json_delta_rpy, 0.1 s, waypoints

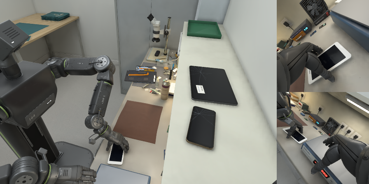R 482 -220 882, 7 26 -96, 91 39 17, 81, tips 13 -10 103, 18 89 104, 3 90 105, -11 90 102, -24 88 86. L 528 -10 762, 3 -8 -100, -98 -22 -1, 81, tips 13 10 103, 18 -89 104, 3 -90 105, -11 -90 102, -24 -88 86. Base. Camera 771 -444 1525, -23 75 -62, 95 30 1

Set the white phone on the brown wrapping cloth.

{"right": {"position": {"x": 0.9, "y": -0.9, "z": -0.5}, "rotation": {"roll": 0.0, "pitch": 0.1, "yaw": -0.6}}, "left": {"position": {"x": -0.2, "y": -0.1, "z": -1.4}, "rotation": {"roll": -0.2, "pitch": 0.2, "yaw": 0.1}, "grip": 0.95, "thumb": {"thumb_x": 0.0, "thumb_y": -4.0, "thumb_z": 1.0}, "index": {"index_x": -0.1, "index_y": 7.5, "index_z": 1.5}, "middle": {"middle_x": 0.0, "middle_y": 6.0, "middle_z": 0.0}, "ring": {"ring_x": 0.0, "ring_y": 6.3, "ring_z": 0.1}, "little": {"little_x": 0.0, "little_y": 3.0, "little_z": 2.0}}}
